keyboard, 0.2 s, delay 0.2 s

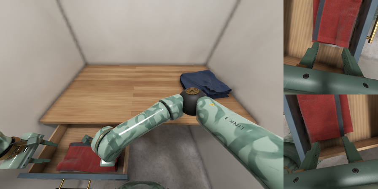R -141 492 118, -23 96 13, 0 -14 99, 50. L -415 489 111, 24 96 13, -1 13 -99, 50. Base. Head 0 46. Camera 1327, 0 72 70, 100 0 0

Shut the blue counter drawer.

R> d11 f2 w5 L> a10 f4 w2
